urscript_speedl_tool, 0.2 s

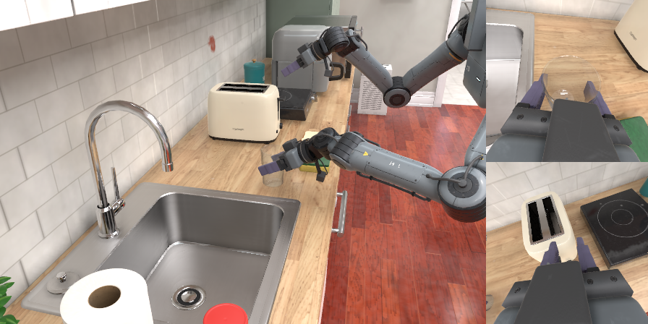R 155 374 1517, -74 57 35, 43 0 90, 38. L 66 555 1108, -74 50 45, 52 0 86, 73. Base. Camera 624, -1 44 90, 100 3 0

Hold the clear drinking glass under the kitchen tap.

speedl(in_tool([0.000, 0.000, 0.000, 0.00, 0.00, 0.00]), a=5) # right
rq_move(152) # right
speedl(in_tool([0.088, 0.002, -0.055, 0.00, 0.00, 0.00]), a=5) # left
rq_move(83) # left
set_base([0.000, 0.000, 0.00])
